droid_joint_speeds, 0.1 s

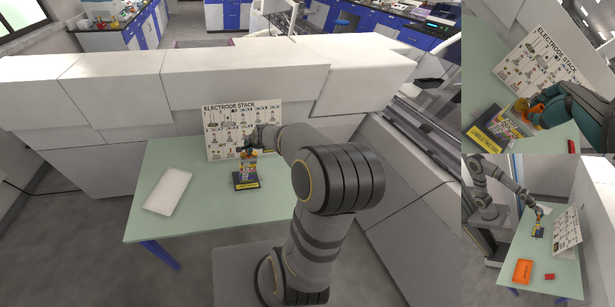R joints 5 9 4 119 2 15 -3, 503 4 214, 0 1 -100, 100 -1 0, 7, tips 13 30 104, 20 49 104, 4 50 105. Torso joints 591. Base. Head -8 48. Camera 17 148 762, 66 -9 -74, -14 -99 0

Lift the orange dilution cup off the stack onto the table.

[0.02, -0.02, 0.01, -0.02, 0.02, 0.04, -0.03, 1.00, 0.000, 0.000, 0.000, 0.000, 0.000, 0.000, 0.000, 0.000, 0.000, 0.000, 0.000, 0.000, 0.00, 0.00, 0.00]
